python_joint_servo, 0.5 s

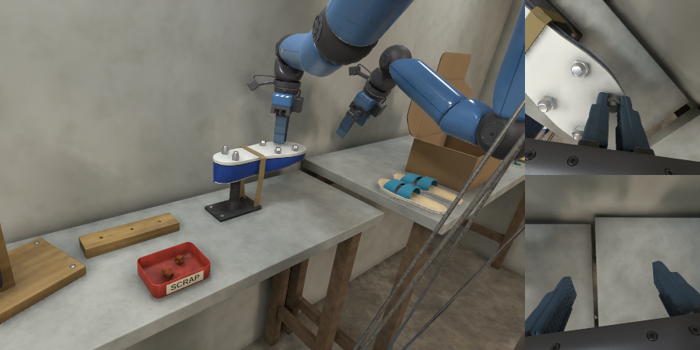R joints 25 -10 122 0 -84 156, 432 -383 193, 43 -21 -88, -7 -98 20, 94. L joints -41 46 42 0 -88 -115, 536 -176 164, 0 0 -100, 41 -91 0, 15. Torso joints 760. Camera 36 544 431, 55 -73 -40, -77 -64 10
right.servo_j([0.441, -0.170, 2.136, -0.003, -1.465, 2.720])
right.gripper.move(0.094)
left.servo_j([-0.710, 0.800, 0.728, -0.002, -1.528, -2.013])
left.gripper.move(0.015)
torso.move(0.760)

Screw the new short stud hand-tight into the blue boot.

left.servo_j([-0.709, 0.801, 0.728, -0.002, -1.529, -1.991])
left.gripper.move(0.026)
